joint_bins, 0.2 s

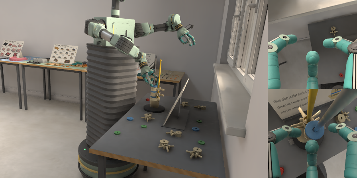R joints 77 2 -116 116 74 -120 -83, 441 29 162, 64 -4 -77, -31 -93 -21, 51, tips 0 -34 137, 40 23 147, 18 -11 95. L joints 121 75 -104 133 108 -114 -129, 447 410 437, 52 28 -81, 69 -70 20, 50, tips 0 34 139, 39 -23 147, 18 11 95. Torso joints 448. Base. Camera 1461 -1083 523, -71 66 -25, 67 74 5

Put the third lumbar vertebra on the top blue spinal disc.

130 126 122 143 139 112 151 93 128 128 128 128 128 128 128 128 128 128 128 128 128 128 128 128 90 128 128 128 128 128 128 128 128 128 128 128 128 128
